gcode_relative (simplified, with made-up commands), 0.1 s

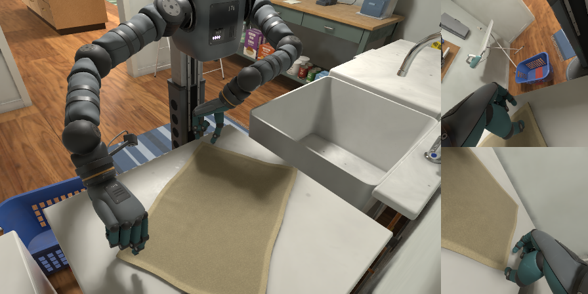R 479 -569 41, 12 -25 -96, 95 30 4, 21, tips 15 21 124, 15 71 125, 6 43 74, -10 40 66, -21 39 60. L 302 -226 41, 14 -24 -96, 89 46 2, 21, tips 15 -22 124, 16 -71 126, 6 -43 74, -10 -40 66, -22 -39 59. Camera 817 -661 545, -56 55 -62, 66 75 6

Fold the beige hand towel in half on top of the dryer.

T1 G91 G1 X-0.6 Y1.1 Z-2.3 A0.0 B0.0 C0.0 S20.7
T2 G91 G1 X0.5 Y0.2 Z-2.5 A0.0 B0.0 C0.0 S21.0
